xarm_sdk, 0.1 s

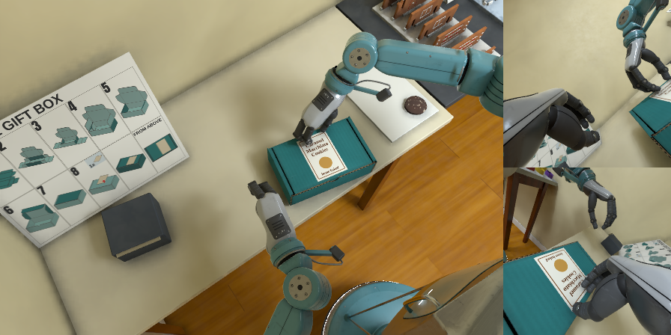R 558 4 81, 1 0 -100, -9 100 0, 30, tips 15 24 125, 21 69 125, 4 69 125. L 470 204 136, 68 -5 -73, -73 5 -68, 16, tips 15 -31 124, 21 -62 125, 4 -62 125. Base. Camera 217 319 900, 38 -16 -91, -50 -86 -6
right.set_servo_cartesian([558.2, 3.7, 81.2, -179.9, 0.3, -175.1])
right.set_gripper_position(269)
right.move_thumb(14.9, 23.9, 124.5)
right.move_index(20.9, 69.3, 125.2)
right.move_middle(4.2, 69.4, 125.2)
left.set_servo_cartesian([469.6, 203.6, 136.2, -137.2, -0.2, -94.0])
left.set_gripper_position(140)
left.move_thumb(14.9, -30.9, 124.5)
left.move_index(21.5, -61.7, 124.9)
left.move_middle(4.5, -61.8, 125.0)
base.move(0.0, 0.0, 0.0)

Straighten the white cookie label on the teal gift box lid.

right.set_servo_cartesian([558.1, 3.7, 76.2, -179.9, 0.2, -175.0])
right.set_gripper_position(272)
right.move_thumb(15.1, 24.0, 124.5)
right.move_index(20.9, 69.6, 125.3)
right.move_middle(4.2, 69.7, 124.8)
left.set_servo_cartesian([470.0, 212.7, 138.1, -138.0, -0.2, -94.7])
left.set_gripper_position(143)
left.move_thumb(15.1, -30.9, 124.5)
left.move_index(21.4, -61.8, 124.9)
left.move_middle(4.5, -61.9, 125.1)
base.move(0.0, 0.1, 0.0)
